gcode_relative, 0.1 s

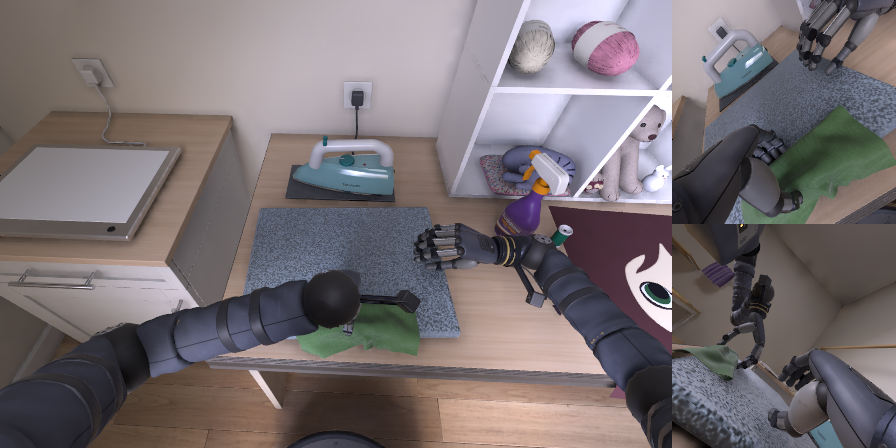R 495 -188 807, 9 82 -56, -8 57 82, 40, tips 15 19 124, 21 74 125, 4 74 125, -13 75 122, -27 77 110. L 392 -26 783, -14 -4 -99, -99 8 14, 57, tips 15 -11 124, 21 -83 125, 4 -83 125, -13 -83 121, -27 -85 109. Base. Head 0 50. Camera 127 0 1367, 64 0 -77, 0 -100 0

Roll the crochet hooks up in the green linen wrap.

T2 G91 G1 X1.5 Y0.3 Z0.4 A-0.3 B0.3 C0.0 S60.5
